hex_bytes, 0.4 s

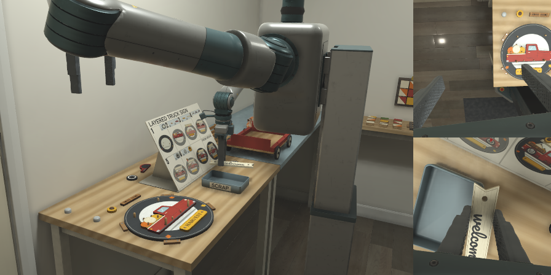R 75 558 1488, 0 100 0, 19 0 98, 37. L -281 157 955, 0 100 0, 35 0 93, 128. Base. Camera 636, 1 29 96, 100 -2 0

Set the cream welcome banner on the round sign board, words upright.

AA13887F8817805425FFB7FC7F7801800800800000800800800
